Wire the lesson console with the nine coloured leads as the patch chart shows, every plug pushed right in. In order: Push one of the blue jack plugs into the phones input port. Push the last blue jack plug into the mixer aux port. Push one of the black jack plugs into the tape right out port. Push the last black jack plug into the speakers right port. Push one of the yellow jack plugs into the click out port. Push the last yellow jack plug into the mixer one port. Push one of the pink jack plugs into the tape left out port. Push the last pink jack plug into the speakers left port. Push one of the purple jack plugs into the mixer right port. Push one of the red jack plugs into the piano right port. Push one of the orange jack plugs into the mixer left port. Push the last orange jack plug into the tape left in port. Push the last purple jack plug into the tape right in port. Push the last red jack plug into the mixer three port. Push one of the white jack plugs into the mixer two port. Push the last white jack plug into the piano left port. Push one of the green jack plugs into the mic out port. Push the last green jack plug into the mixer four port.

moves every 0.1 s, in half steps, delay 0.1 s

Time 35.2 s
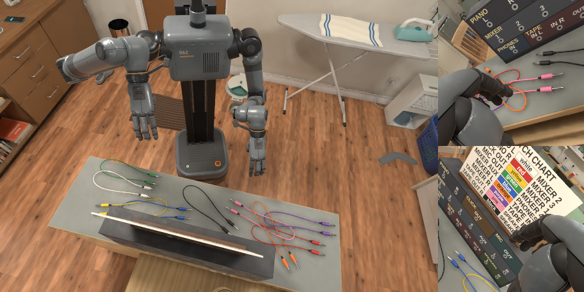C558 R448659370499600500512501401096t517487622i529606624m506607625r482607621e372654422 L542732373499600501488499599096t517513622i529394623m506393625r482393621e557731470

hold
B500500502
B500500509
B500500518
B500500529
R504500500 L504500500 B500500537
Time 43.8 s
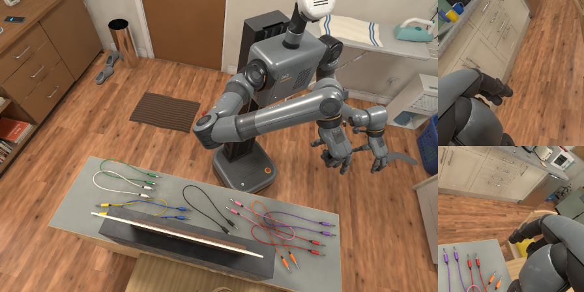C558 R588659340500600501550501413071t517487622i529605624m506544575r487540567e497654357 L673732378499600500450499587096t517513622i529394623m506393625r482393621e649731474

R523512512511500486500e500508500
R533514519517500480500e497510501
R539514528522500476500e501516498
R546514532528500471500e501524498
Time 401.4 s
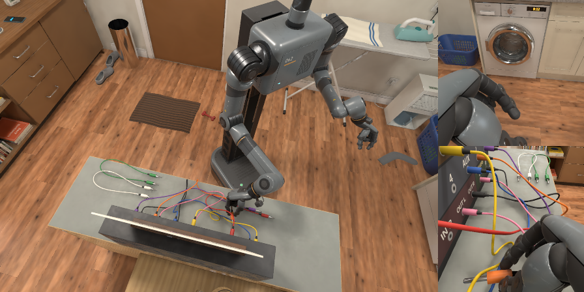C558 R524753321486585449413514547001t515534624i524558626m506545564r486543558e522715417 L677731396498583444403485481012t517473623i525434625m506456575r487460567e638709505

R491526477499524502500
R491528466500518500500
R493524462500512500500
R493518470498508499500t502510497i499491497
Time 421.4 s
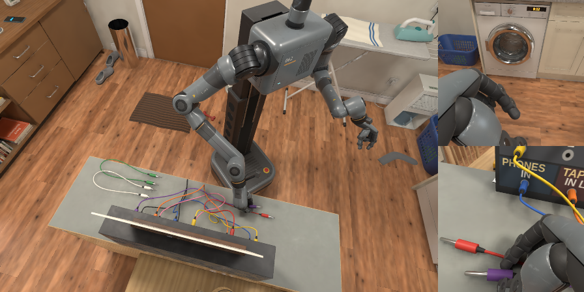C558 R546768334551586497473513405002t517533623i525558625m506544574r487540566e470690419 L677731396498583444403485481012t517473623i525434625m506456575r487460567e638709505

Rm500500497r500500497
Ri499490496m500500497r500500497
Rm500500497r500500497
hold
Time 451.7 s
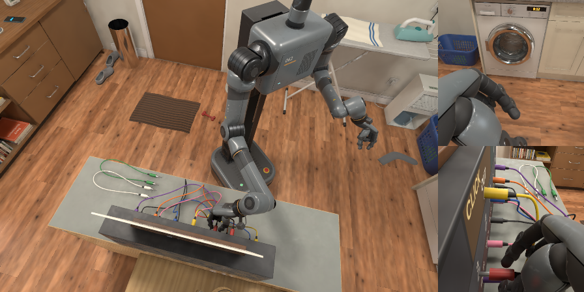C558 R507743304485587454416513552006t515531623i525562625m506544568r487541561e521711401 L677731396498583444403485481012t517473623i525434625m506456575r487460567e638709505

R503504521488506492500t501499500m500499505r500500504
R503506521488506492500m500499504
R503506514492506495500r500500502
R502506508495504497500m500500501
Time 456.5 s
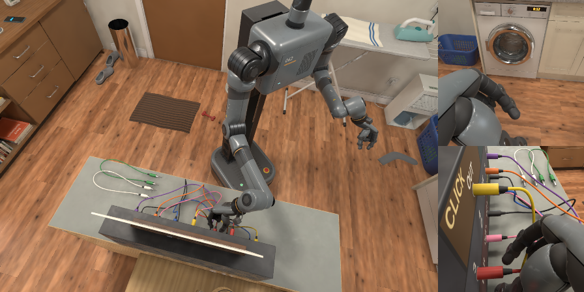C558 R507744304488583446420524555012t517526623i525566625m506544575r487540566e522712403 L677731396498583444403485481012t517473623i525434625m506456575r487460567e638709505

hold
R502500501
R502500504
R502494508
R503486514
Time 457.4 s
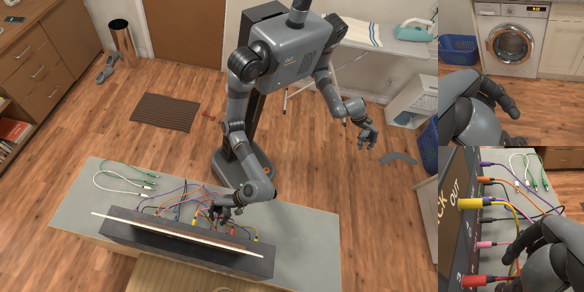C558 R508736313488583446419524554012t517527623i525566625m506544575r487540566e521713410 L677731396498583444403485481012t517473623i525434625m506456575r487460567e638709505

R478446571499482502500
R463450576501474503500
R448464569501470503500e442490591
R440480556501466503500e421478589
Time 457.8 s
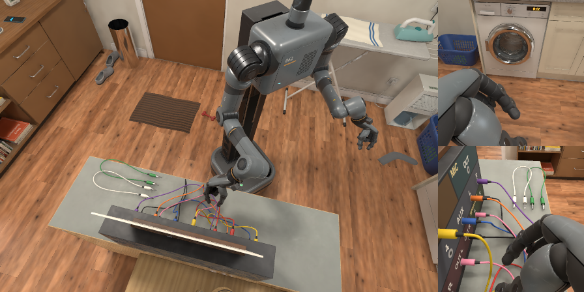C558 R501726328497583444411523539012t517527623i525566625m506544575r487540566e512713428 L678731396498583444403485481012t517473623i525434625m506456575r487460567e638709505

R432496542501464503500e399460587
R428510530501462503500e403450585
R425518523501462503500e426446581
R427520522501462503500e447446578
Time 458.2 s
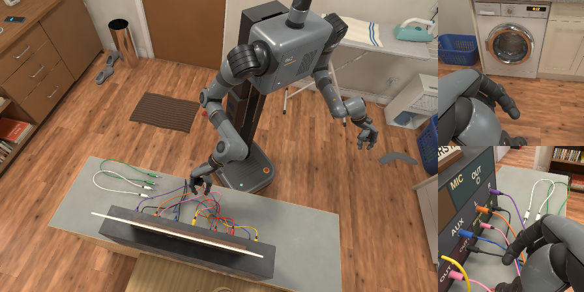C558 R487728335510583446403520513012t517527623i525566625m506544575r487540566e493704446 L677731396498583444403485481012t517473623i525434625m506456575r487460567e638709505

R427520522499462502500e455444571 L502500501
R425522521499462502500e457442563
R425524521501462503500
R423524520501460503500
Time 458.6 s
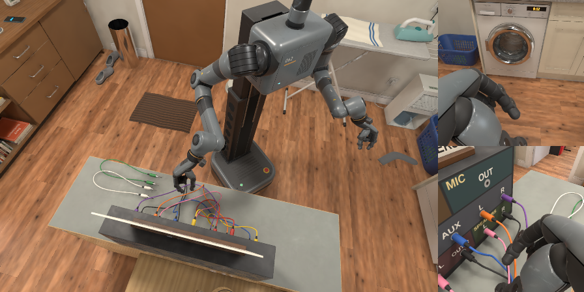C558 R472733340524584451403519484012t517527623i525566625m506544575r487540566e483691459 L678731396498583444403485481012t517473623i525434625m506456575r487460567e638709505

R424524518501462503500
R426524519501462503500e476458523
R427524522501462503500e485472512
R427524522499462502500e481474504
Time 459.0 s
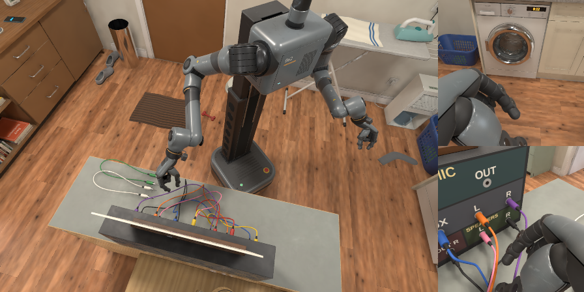C558 R458737343534584458410517460012t517527623i525566625m506544575r487540566e478683464 L677731396498583444403485481012t517473623i525434625m506456575r487460567e638709505

R428524520502462501500e470468495
R428524520502462501500e463464483
R428524520501460503500e460464477
R428524520501460503500e466480468
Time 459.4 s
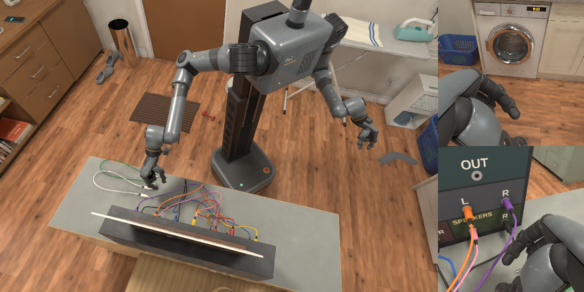C558 R440743348544585471427515434012t517527623i525566625m506544575r487540566e470674461 L677731396498583444403485481012t517473623i525434625m506456575r487460567e638708505

R429524518501462503500e476504456
R431528515502462501500e482518443
R434536510502464501500
R437542505499468502500
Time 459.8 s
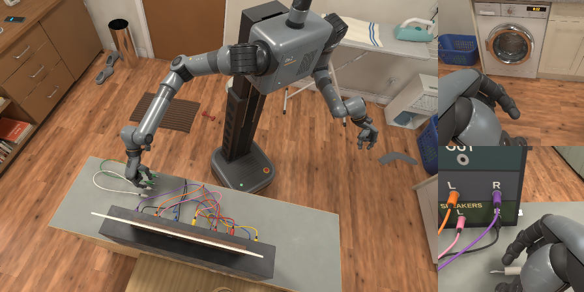C558 R427748352549586482444514418012t517527623i525566625m506544575r487540566e466675453 L678731396498583444403485481012t517473623i525434625m506456575r487460567e638709505

R447546504499478502500
R460546507502488501500
R475534510502494501500
R485520509
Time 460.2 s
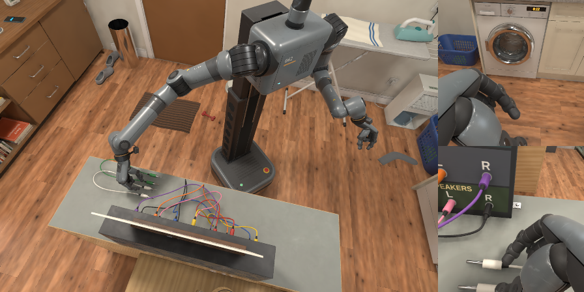C558 R416758352550586488456514411012t517527623i525566625m506544575r487540566e464680435 L677731396498583444403485481012t517473623i525434625m506456575r487460567e638709505

R494510506
hold
hold
hold
R504506500500502500500
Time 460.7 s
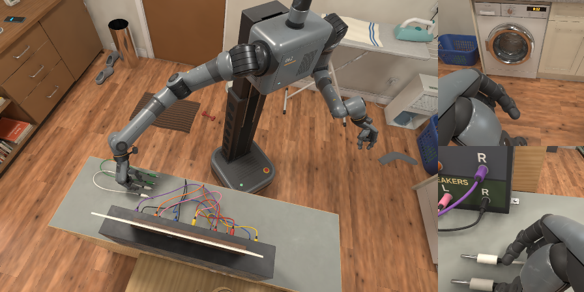C558 R415759353550586488456513411012t517527623i525566625m506544575r487540566e464681434 L677731396498583444403485481012t517473623i525434625m506456575r487460567e638709505

R512512500t500502500i500499500
R521518501500504500500t500504500i500496500
R523524501
R519524500t500503499
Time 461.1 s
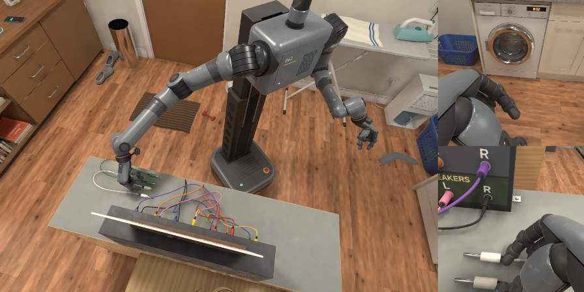C558 R418762353550586488454514412008t517529623i525564625m506544575r487540566e466683436 L677731396498583444403485481012t517473623i525434625m506456575r487460567e638709505

R514520497t500501500
R509518497t500501500i500498500
R508518498t500505499i499495498m500500498r500501498
R506512499t499500500i500499500m500500501r500501500
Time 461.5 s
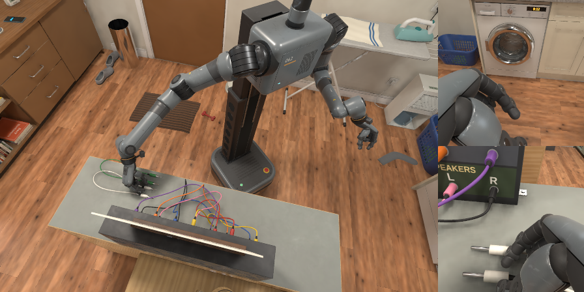C558 R421767353550586487454513412005t517531623i525561625m506544575r487540566e467685435 L677731396498583444403485481012t517473623i525434625m506456575r487460567e638709505

R503508499i500502501m500500501r500500501
Rt500498501
R502504501t501503499i500499499m500500499r500500499
Rt501509498i499494498m500500497r500500497
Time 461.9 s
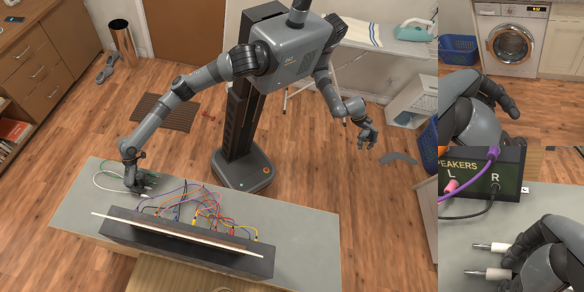C558 R421768353549586487454513412004t517531623i525560624m506544575r487540567e467685435 L678731396498583444403485481012t517473623i525434625m506456575r487460567e638709505

Rt501511497i499492497
Rm500500497r500500497
Rm500500497r500500497
Rt501508498m500500497r500500497
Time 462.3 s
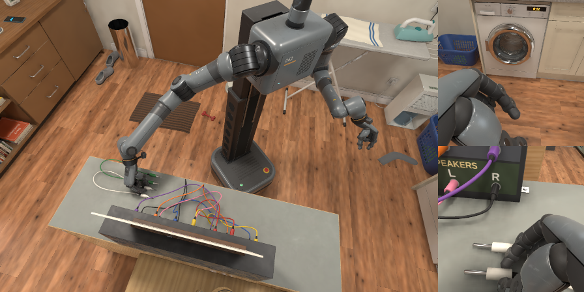C558 R422768353550586487454513412001t517534623i525559624m506544572r487540563e467685435 L678731396498583444403485481012t517473623i525434625m506456575r487460567e638709505

Rm500500497r500500497
hold
Rt501510497i499491497m500500497r500501497
R500502500t501512497i499490497m500500497
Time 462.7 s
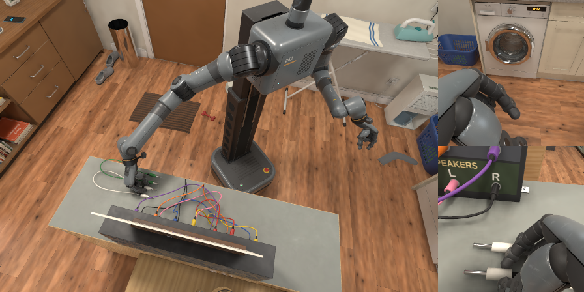C558 R422768353550586487454513412001t517534623i525559624m506544568r487541559e467685435 L678731396498583444403485481012t517473623i525434625m506456575r487460567e638709505

Ri499489496m500500497r500501498
R500500500t501512496m500500497r500501499
Rt502513496i499489496m500501498r500501499
Rt502510497i499491497r500501499
